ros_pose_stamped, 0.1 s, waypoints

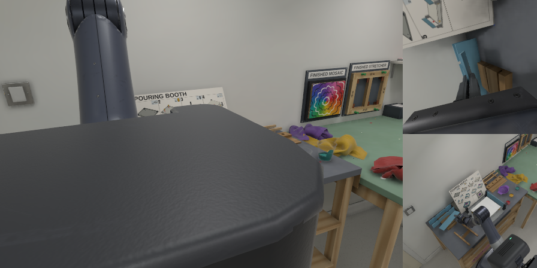R 629 17 98, 92 13 -38, -37 -6 -93, 3. Base. Camera -237 -17 443, 89 -31 -34, -34 -94 -4
pose: {position: {x: 0.6286, y: 0.0167, z: 0.0984}, orientation: {x: -0.629, y: 0.541, z: -0.368, w: 0.419}}
gripper: {position: 0.0032}
base: {forward: 0.0000, left: 0.0000, turn_left: 0.000}

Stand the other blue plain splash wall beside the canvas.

pose: {position: {x: 0.6377, y: -0.0045, z: 0.1640}, orientation: {x: -0.663, y: 0.516, z: -0.400, w: 0.365}}
gripper: {position: 0.0000}
base: {forward: 0.0000, left: 0.0004, turn_left: 0.000}
